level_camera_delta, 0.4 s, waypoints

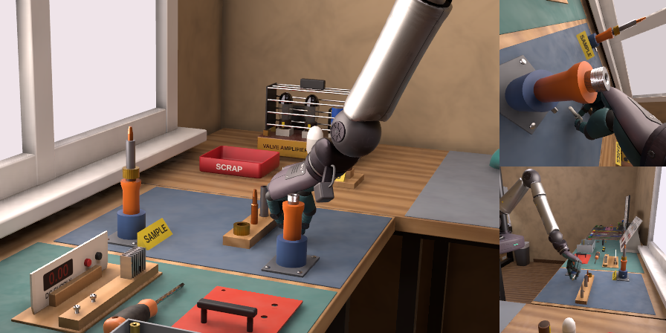R 85 445 1346, 15 89 43, -95 0 32, 0, tips 15 35 124, 16 58 125, 7 44 65, -10 41 59, -21 41 53. Camera 471, 1 25 97, 100 -2 0

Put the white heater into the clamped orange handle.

R500455500483507512499t501506498i501494498m500500500r500500501l500500500
